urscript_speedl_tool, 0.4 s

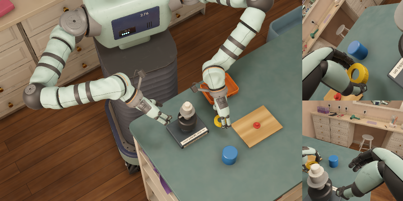R -46 1341 781, 53 80 30, 49 0 -87, 47, tips 13 6 105, 18 65 105, 3 66 105. L 154 1476 818, 0 100 0, -39 0 92, 40, tips 13 -13 104, 18 -66 106, 4 -65 106. Camera 1565, -6 85 53, 100 7 0

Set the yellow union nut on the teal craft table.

speedl(in_tool([0.095, 0.001, 0.010, 0.00, -0.67, 0.00]), a=5) # right
rq_move(196) # right
set_thumb([0.001, 0.031, -0.003]) # right
set_index([0.000, -0.022, -0.004]) # right
set_middle([0.000, -0.013, -0.002]) # right
speedl(in_tool([-0.016, -0.007, 0.111, -0.01, 0.00, 0.53]), a=5) # left
rq_move(175) # left
set_thumb([0.000, 0.000, 0.000]) # left
set_index([0.000, 0.000, 0.000]) # left
set_middle([0.000, 0.000, 0.000]) # left
